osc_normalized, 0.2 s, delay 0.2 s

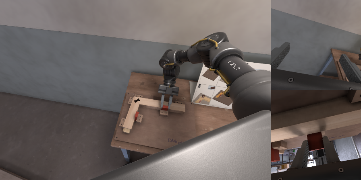R 407 -313 75, -63 37 -68, -50 -86 0, 31. L 483 390 427, 77 -59 -25, -59 -80 9, 110. Base. Head -20 54. Camera 119 -25 742, 55 -20 -81, -33 -94 0

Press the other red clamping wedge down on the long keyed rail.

[0.000, 0.000, 0.000, 0.000, 0.000, 0.000, 0.02, 0.000, 0.000, 0.000, 0.000, 0.000, 0.000, -1.00, 0.000, 0.000, 0.000, 0.000, 0.000]
